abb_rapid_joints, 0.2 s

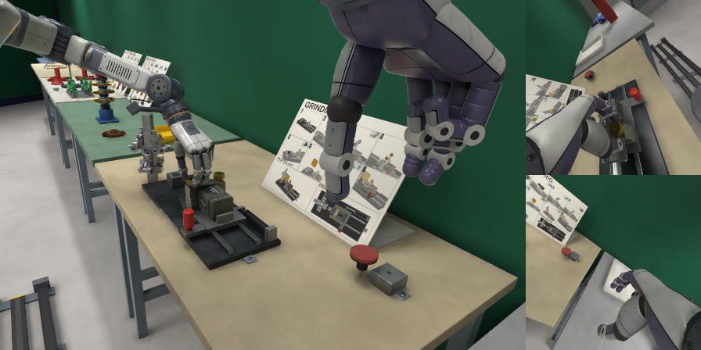R joints -17 117 18 120 91 -45 36, 500 -328 367, 0 0 -100, 98 17 0, 71, tips 15 4 124, 23 90 126, 6 90 125, -10 41 66, -22 39 59. L joints 48 75 -72 113 91 -40 -32, 439 273 119, -1 0 -100, -50 86 0, 30, tips 15 -25 125, 24 -69 125, 6 -69 125, -10 -40 66, -21 -39 60. Torso joints 780. Base. Camera 328 -535 466, 32 87 -38, 94 -33 4
T_ROB_R: MoveAbsJ [-16.6,116.5,17.7,119.8,90.7,-44.8,36.1], vmax, fine, tool0;
T_ROB_R: g_MoveTo 70.8;
T_ROB_R: Set_thumb [14.9,3.8,124.1];
T_ROB_R: Set_index [23.4,89.6,125.6];
T_ROB_R: Set_middle [6.4,89.6,125.4];
T_ROB_R: Set_ring [-9.9,40.7,65.7];
T_ROB_R: Set_little [-21.7,39.5,59.4];
T_ROB_L: MoveAbsJ [47.9,75.0,-72.1,113.1,90.5,-39.9,-31.7], vmax, fine, tool0;
T_ROB_L: g_MoveTo 29.6;
T_ROB_L: Set_thumb [15.1,-24.6,124.6];
T_ROB_L: Set_index [23.9,-69.3,125.3];
T_ROB_L: Set_middle [6.4,-68.9,125.2];
T_ROB_L: Set_ring [-9.9,-40.5,65.7];
T_ROB_L: Set_little [-20.9,-39.0,59.5];
Set_torso [779.5];
Set_base [0.0,0.0,0.0];

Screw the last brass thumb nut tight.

T_ROB_R: MoveAbsJ [-16.6,116.6,17.7,119.8,90.6,-44.9,36.2], vmax, fine, tool0;
T_ROB_R: g_MoveTo 71.0;
T_ROB_R: Set_thumb [14.8,4.0,124.2];
T_ROB_R: Set_index [23.5,89.4,125.6];
T_ROB_R: Set_middle [6.5,89.5,125.4];
T_ROB_R: Set_ring [-9.9,40.8,65.3];
T_ROB_R: Set_little [-21.5,39.5,59.4];
T_ROB_L: MoveAbsJ [45.8,76.9,-72.4,119.1,68.4,-35.7,0.9], vmax, fine, tool0;
T_ROB_L: g_MoveTo 29.3;
T_ROB_L: Set_thumb [14.7,-24.9,124.6];
T_ROB_L: Set_middle [6.4,-68.6,125.3];
T_ROB_L: Set_ring [-9.9,-40.5,65.5];
T_ROB_L: Set_little [-21.0,-39.1,58.9];
Set_base [0.0,-0.1,0.0];
